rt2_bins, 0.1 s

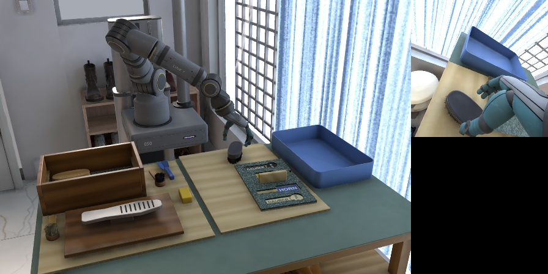R 345 231 73, -17 -9 -98, 47 87 -16, 61, tips 13 3 105, 18 76 106, 4 76 106. Base. Camera 1516 -239 659, -87 27 -41, 31 95 -3

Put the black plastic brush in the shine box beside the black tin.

0 128 128 124 129 127 128 63 128 128 128 128 128 128 128 128 128 128 128 128
